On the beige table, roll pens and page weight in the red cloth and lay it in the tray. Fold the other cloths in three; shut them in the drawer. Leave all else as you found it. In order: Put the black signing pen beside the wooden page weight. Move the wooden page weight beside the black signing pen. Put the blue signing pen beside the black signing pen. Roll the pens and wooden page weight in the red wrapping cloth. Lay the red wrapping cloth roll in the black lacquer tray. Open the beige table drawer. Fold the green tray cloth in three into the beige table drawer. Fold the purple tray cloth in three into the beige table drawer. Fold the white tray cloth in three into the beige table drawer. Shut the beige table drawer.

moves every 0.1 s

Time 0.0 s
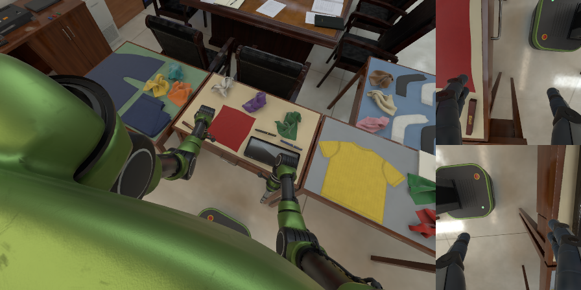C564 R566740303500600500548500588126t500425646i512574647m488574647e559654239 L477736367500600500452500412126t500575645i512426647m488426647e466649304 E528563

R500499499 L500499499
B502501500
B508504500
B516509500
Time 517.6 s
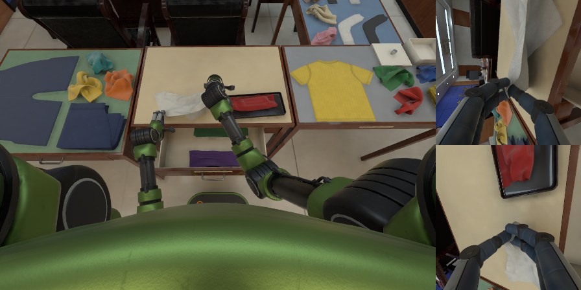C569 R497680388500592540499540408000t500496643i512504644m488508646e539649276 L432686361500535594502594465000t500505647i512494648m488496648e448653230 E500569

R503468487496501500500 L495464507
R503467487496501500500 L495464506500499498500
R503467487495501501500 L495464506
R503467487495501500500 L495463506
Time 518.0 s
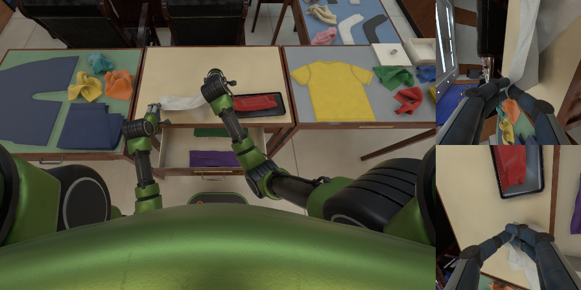C569 R498670384500593536498536407000t500497643i512504644m488508646e539649276 L430674364499535594504594465000t500505647i512494648m488496647e448654234 E500569

R503468487496501500500 L495464506500500499500
R503468487496501500500 L495464506500500498500
R503467487496501501500 L496464505
R503467486496501500500 L497464503501499499500
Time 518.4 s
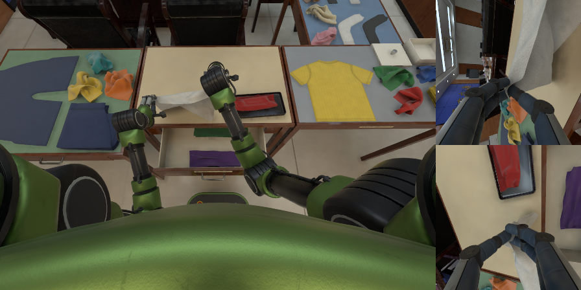C569 R499659380500595532497532405000t500497643i512504644m488508646e538648277 L428663366500535594505594465000t500505647i512494648m488496647e447654239 E500569

R502468486496501500500 L498464501502499499500
R502468485496501500500 L499465499503499499500
R502467486497502501500 L500465498503500499500
R502467485497502501500 L500465497503500499500
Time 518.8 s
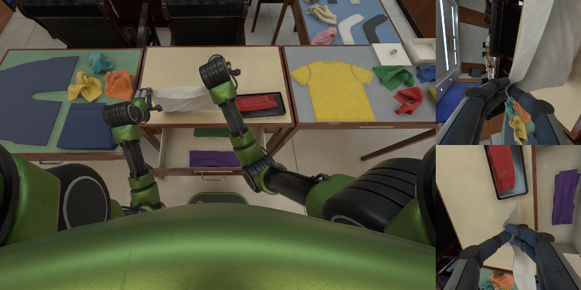C569 R499649376500596528495528404000t500497643i512504644m488508646e536646280 L428651366500532595507594468000t500505647i512494648m488496647e446655243 E500569

R502468485497502500500 L501465497503500499500
R502467485497501500500 L501465497503500499500
R503468485496501500500 L501466497503500499500
R503468485 L500465497
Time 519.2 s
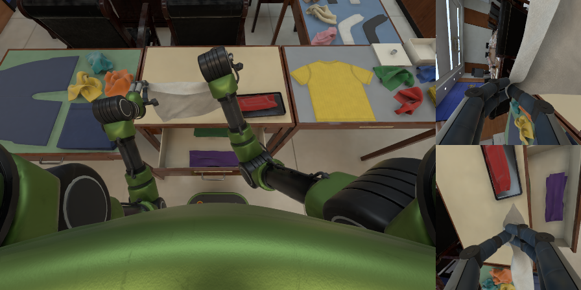C569 R500638371500597525494525403000t500497643i512504644m488508646e533645283 L428640365500529596508595471000t500505647i512494648m488496647e445655247 E500569

R502468486497502500500 L501465498503500499500
R502467485497502500500 L501465497
R502469486497502501500 L501467497503499499500
R502478489497501500500 L500476497
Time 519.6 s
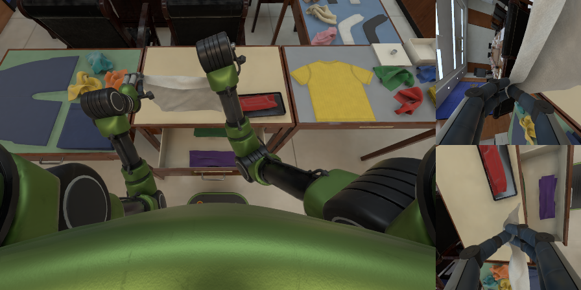C569 R500628367500598522492522403000t500497643i512504644m488508646e530642287 L428629364500527596509596473000t500505647i512494648m488496647e444654253 E500569

hold
R501495497499500500500
L501498499
hold
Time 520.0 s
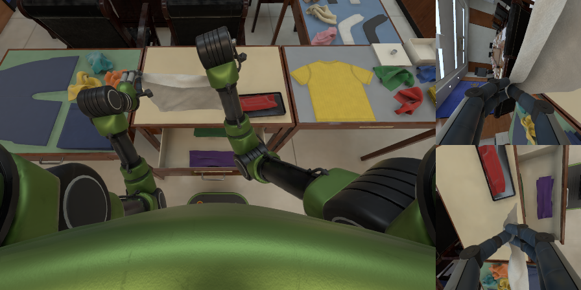C569 R500626366500598520492520402000t500497643i512504644m488508646e529640289 L428627364499526597509596474000t500505647i512494648m488496647e443654254 E500569

hold
hold
hold
hold
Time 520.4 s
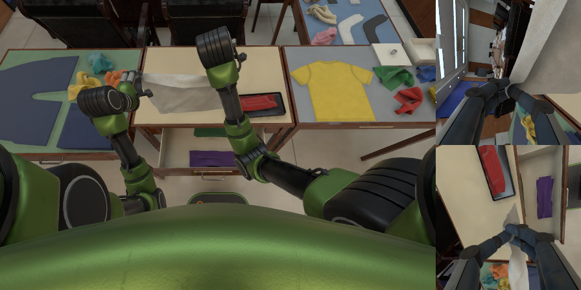C569 R500626366500598520492520402000t500497643i512504644m488508646e529640289 L428627364499526597509596474000t500505647i512494648m488496647e443654254 E500569

hold
hold
hold
hold
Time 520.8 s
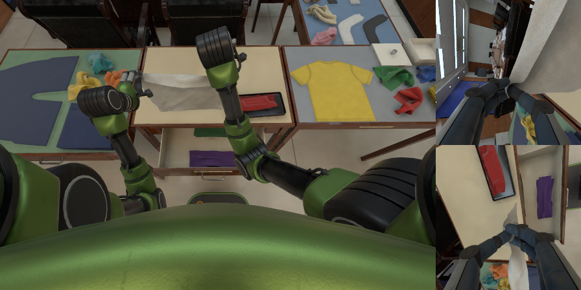C569 R500626366500598520492520402000t500497643i512504644m488508646e529640289 L428627364499526597509596474000t500505647i512494648m488496647e443654254 E500569

hold
hold
hold
hold
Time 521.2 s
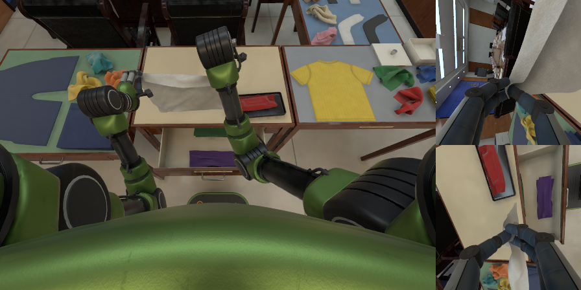C569 R500626366500598520492520402000t500497643i512504644m488508646e529640289 L428627364499526597509596474000t500505647i512494648m488496647e443654254 E500569

hold
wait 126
R508504495501502500500 L507503494499500500500
R514508491501503501500 L513506490497500500500
R519512487501505501500 L518509486496500500500
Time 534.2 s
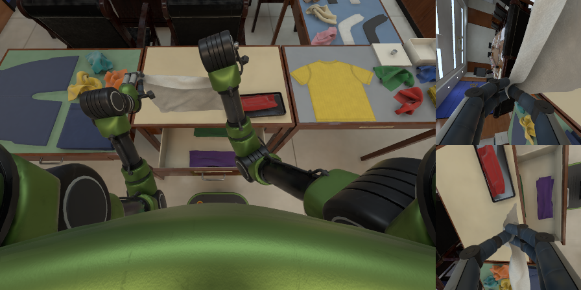C569 R503628364500598521490521403000t500497643i512504644m488508646e530641287 L430628363499528596509596472000t500505647i512494648m488496647e444654253 E500569

R521513486501505501500 L519510485496500500500
R522514486502505501500 L519510484496500500500
R522514486502505501500 L519511484495501500500
R522515486502505501500 L520511485495501500500
